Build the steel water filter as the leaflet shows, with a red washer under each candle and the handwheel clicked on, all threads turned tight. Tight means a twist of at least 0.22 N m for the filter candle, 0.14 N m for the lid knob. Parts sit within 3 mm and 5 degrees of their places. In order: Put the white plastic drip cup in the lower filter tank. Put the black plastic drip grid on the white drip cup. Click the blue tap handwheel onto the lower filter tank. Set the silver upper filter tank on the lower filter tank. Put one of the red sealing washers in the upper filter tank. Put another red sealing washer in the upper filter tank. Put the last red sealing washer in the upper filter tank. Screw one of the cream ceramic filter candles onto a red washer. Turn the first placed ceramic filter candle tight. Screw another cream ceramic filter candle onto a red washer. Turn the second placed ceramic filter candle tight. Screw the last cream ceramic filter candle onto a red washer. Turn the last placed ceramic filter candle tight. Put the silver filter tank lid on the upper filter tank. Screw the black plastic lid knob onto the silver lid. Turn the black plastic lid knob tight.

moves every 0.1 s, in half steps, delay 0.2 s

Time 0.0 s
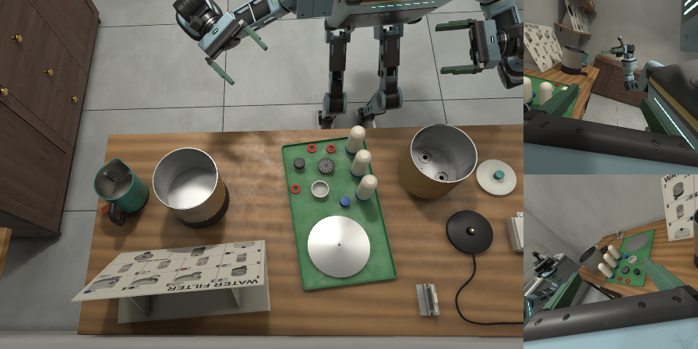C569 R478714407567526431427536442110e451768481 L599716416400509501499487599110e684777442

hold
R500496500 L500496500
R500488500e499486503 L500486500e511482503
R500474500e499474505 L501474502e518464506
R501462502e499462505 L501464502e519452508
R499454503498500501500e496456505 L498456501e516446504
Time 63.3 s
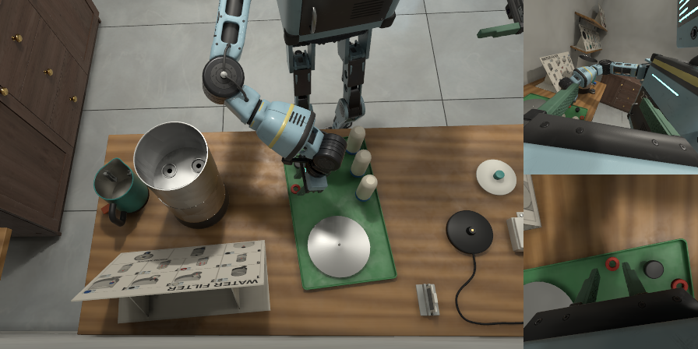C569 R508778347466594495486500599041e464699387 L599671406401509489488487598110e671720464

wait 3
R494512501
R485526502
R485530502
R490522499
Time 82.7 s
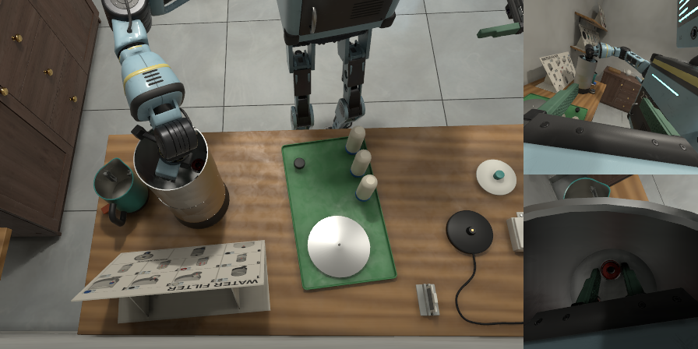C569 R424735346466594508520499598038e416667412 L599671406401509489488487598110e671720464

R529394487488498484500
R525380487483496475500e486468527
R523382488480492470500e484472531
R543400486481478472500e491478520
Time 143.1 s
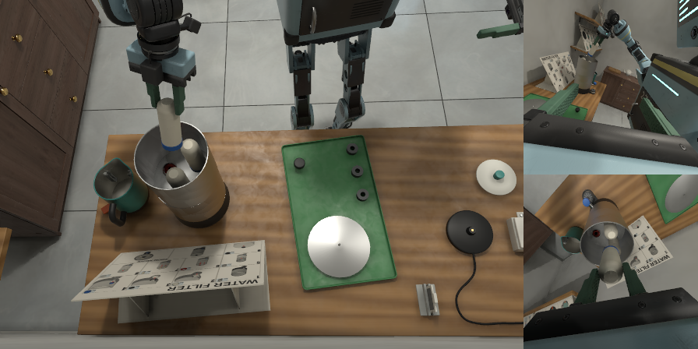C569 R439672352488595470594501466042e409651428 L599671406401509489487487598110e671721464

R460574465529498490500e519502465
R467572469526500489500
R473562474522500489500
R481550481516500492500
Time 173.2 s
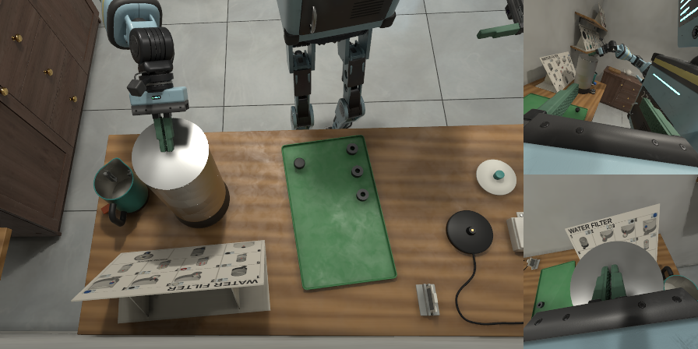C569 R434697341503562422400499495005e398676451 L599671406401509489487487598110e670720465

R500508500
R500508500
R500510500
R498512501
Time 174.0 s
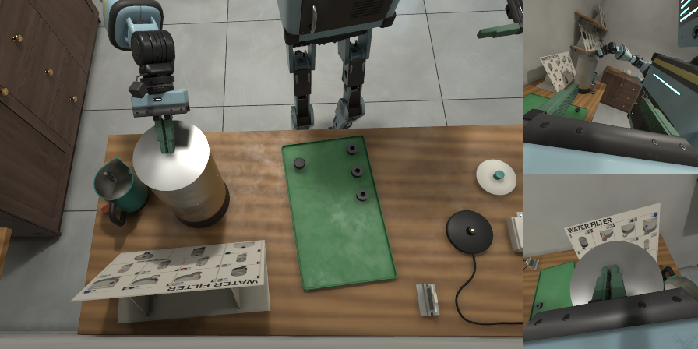C569 R434699341503562421400499495005e398676452 L599671406401509489488487598110e670720465

hold
hold
R500500500500500500515
hold
hold
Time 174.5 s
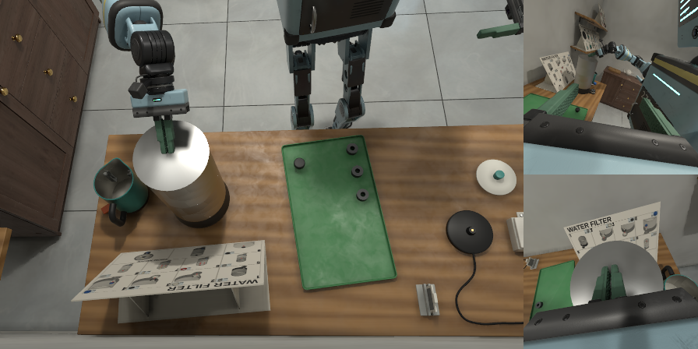C569 R434699341503562422400499495005e398676451 L599671406401509489488487598110e670720465

hold
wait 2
R501484521
R505472539501498502503
R524472537506490510500
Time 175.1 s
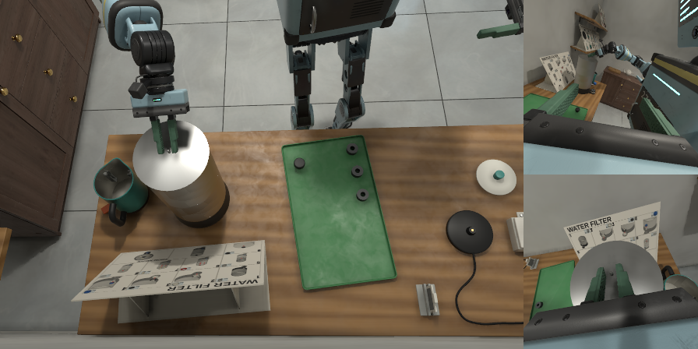C569 R434699341503562422400499495020e398676451 L599671406401509489487487598110e670720465

R551486523515482517503
R585502502523472526500
R607518492530462534505
R615534494532452537500
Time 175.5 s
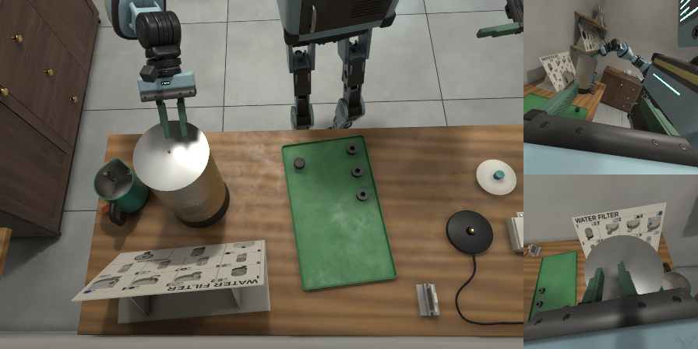C569 R441694348505568427402491485026e398675452 L599671406401509489488487598110e670720465

R613550502532448537504
R601572516531446535500e544474410
R586588527530444534504
R573596533527444530500
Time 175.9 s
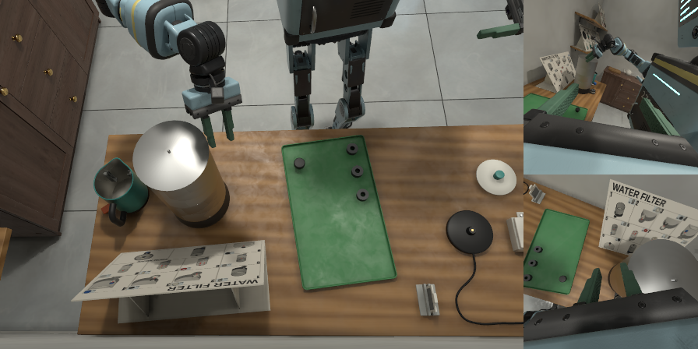C569 R466703347507584447419473448035e405669430 L599671406401509489488487598110e670720465

R568604536525444527503
R566604535525442522500
R566604535526440520503e548514441
R563606535524440516500e553518440
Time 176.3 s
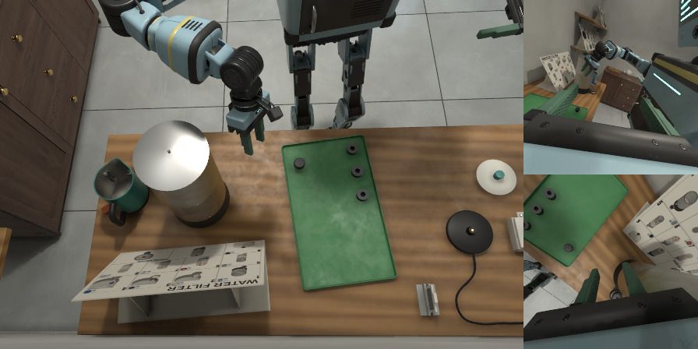C569 R482724354504594467455473415042e414668415 L599671406401509489488487598110e670720465

R561606531520438514500e556526443
R556608527519438512500
R552604525518438510503
R548606525516438507500
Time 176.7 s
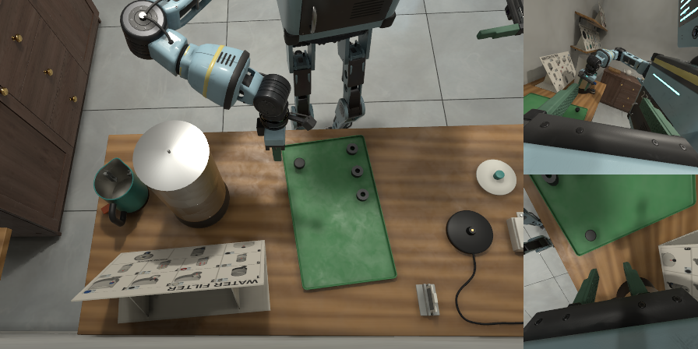C569 R496747361503599486501486401045e426672402 L599671406401509489488487598110e670720465

R545600520514440503500
R533580513511452503500
R521556508505466501500
R510528505503482501500
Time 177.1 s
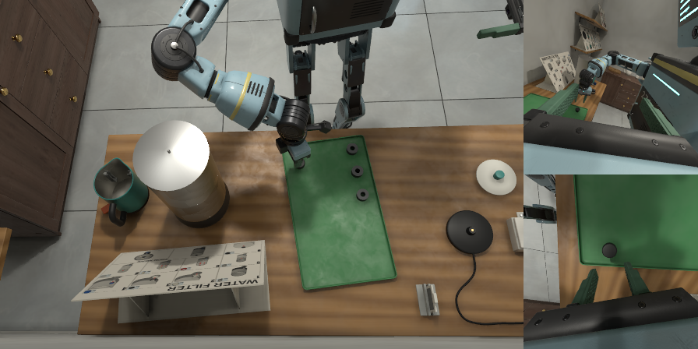C569 R506769365501600499545499411048e439682393 L599671406401509489487487598110e671720465

hold
hold
hold
hold
hold
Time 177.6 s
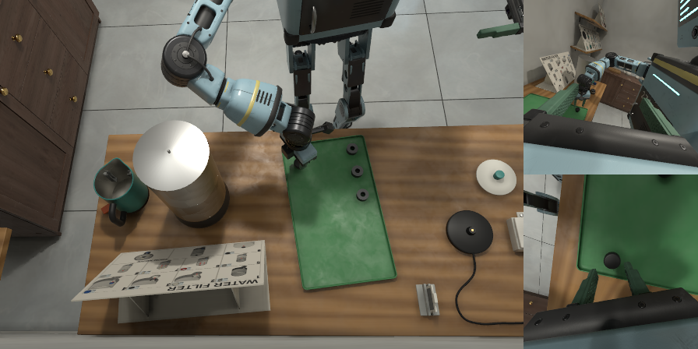C569 R508775366500600501555501416048e444686391 L599671406401509489488487598110e671720465

hold
R506516499499500498500e510502497
R511530498497500499500
R510532501
R505526501
R502522499
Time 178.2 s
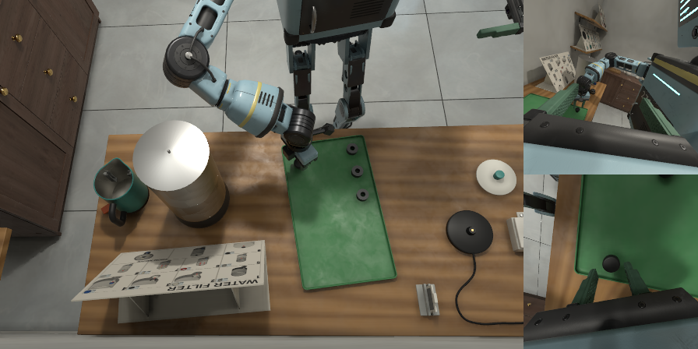C569 R509778366500600500555500416048e446687390 L599671406401509489488487598110e670720465

R500520500
R500512500
hold
hold
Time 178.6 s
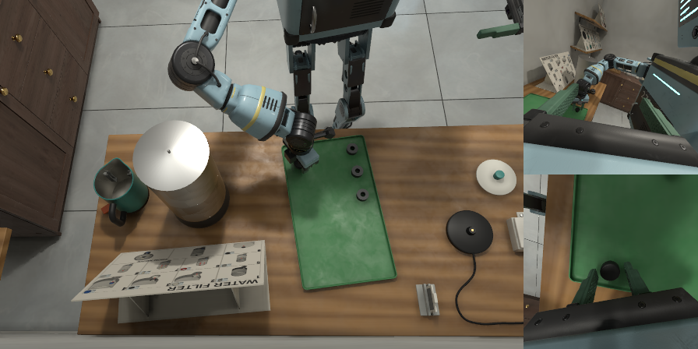C569 R509783366500600500555500416048e447690390 L599671406401509489488487598110e670720465

R500500500500500500460
R500500500500500500460
R500500500500500500460
R500500500500500500467
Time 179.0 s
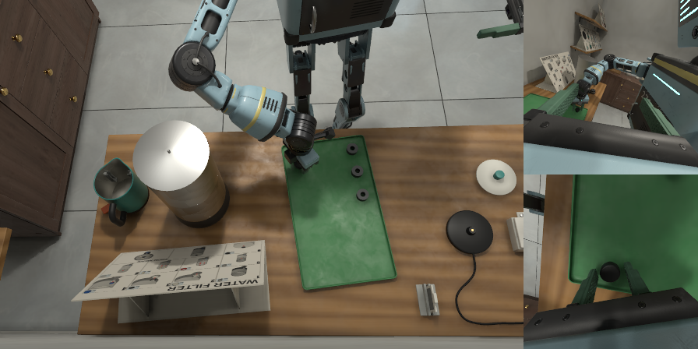C569 R509783366500600500555500416045e448690390 L599671406401509489488487598110e670720465

hold
hold
R497474499500498500500
R491442496497496502500
R474414488490488503500
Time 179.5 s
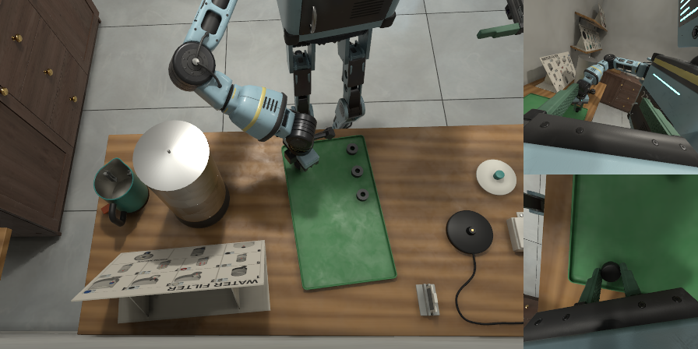C569 R509783366500600500555500416033e448690390 L599671406401509489488487598110e670720465

R458400481484480508500
R448390475481476511500
R445388475482476513500e455432527
R444388473483476515500e458434530
